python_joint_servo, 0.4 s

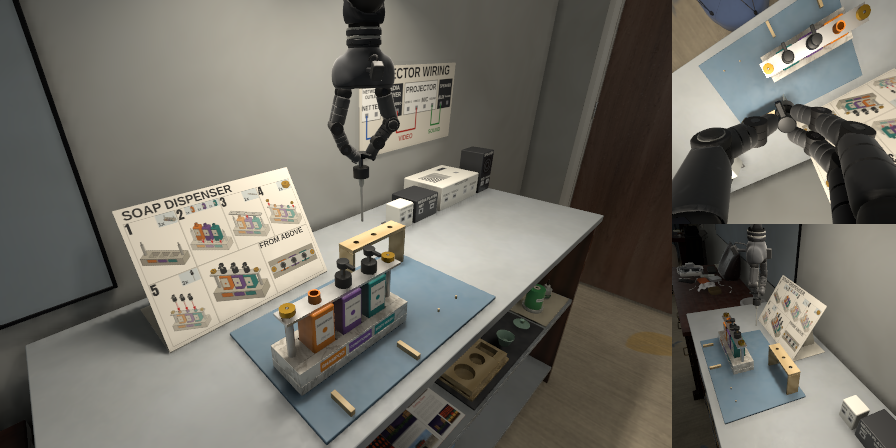R joints 138 3 -115 91 -67 47 110, 706 146 1184, 1 1 -100, 40 92 1, 11, tips 0 -17 176, 15 17 178, -15 16 178. Torso joints 582. Base. Camera 165 552 1341, 77 -48 -42, -54 -84 -3
arm.servo_j([2.408, 0.058, -2.009, 1.584, -1.174, 0.820, 1.924])
arm.gripper.move(0.011)
arm.move_thumb(0.000, -0.017, 0.176)
arm.move_index(0.015, 0.017, 0.178)
arm.move_middle(-0.015, 0.016, 0.178)
torso.move(0.582)
base.move(0.000, 0.000, 0.000)

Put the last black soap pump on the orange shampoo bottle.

arm.servo_j([2.393, -0.048, -1.895, 1.564, -1.174, 0.812, 2.123])
arm.gripper.move(0.000)
arm.move_thumb(0.000, -0.008, 0.173)
arm.move_index(0.015, 0.010, 0.176)
arm.move_middle(-0.015, 0.007, 0.175)
